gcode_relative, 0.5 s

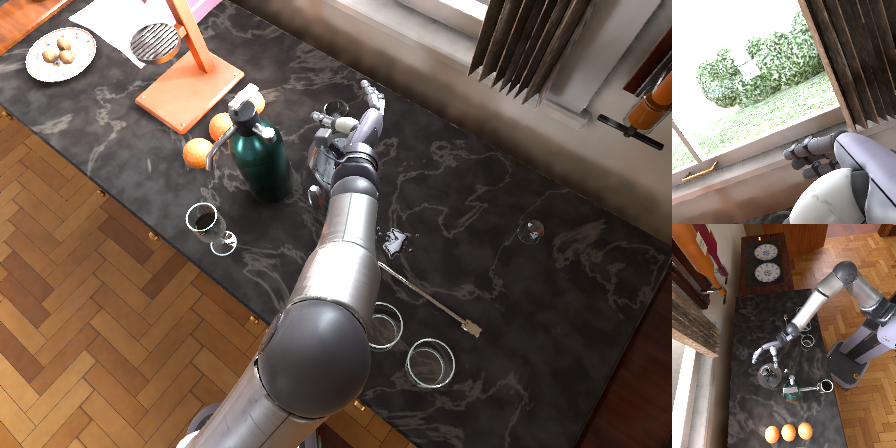R 604 -401 249, 86 44 -24, 46 -89 0, 81, tips 13 -11 103, 17 89 104, 4 90 105, -11 90 102. Camera 137 -369 830, 40 1 -92, -13 -99 -6

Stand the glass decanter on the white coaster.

G91 G1 X-3.6 Y-1.4 Z6.3
